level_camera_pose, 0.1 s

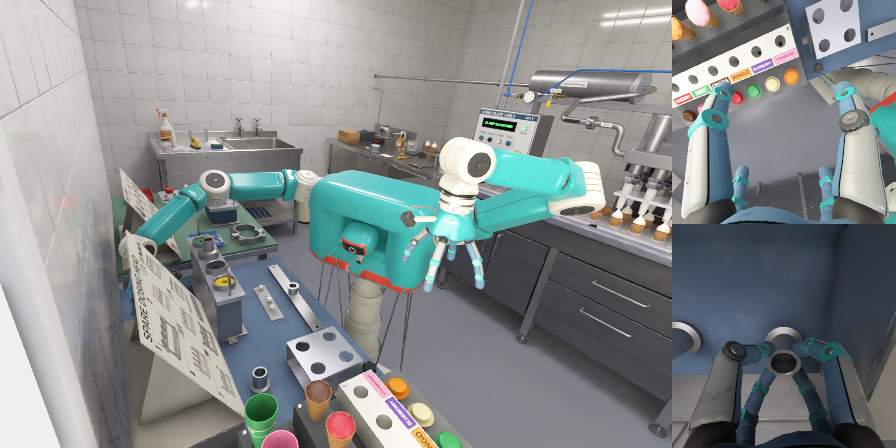R -495 671 800, 0 100 -1, -24 -1 -97, 30, tips 0 -22 123, 22 0 123, 0 21 123, -22 0 123. L 230 318 563, 0 100 0, -84 0 55, 126, tips 0 73 123, 73 0 123, 0 -73 123, -73 0 123. Base. Camera 736, 3 39 92, 100 -8 0
R376668450500600499476499403030t500500500i500500500m500500500r500500500 L557580391500600500416500555126t500500500i500500500m500500500r500500500 B500500500

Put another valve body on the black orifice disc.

R378656454500600499476499403015t500514493i479500490m500480490r519500490 L558580391500600500416500555126
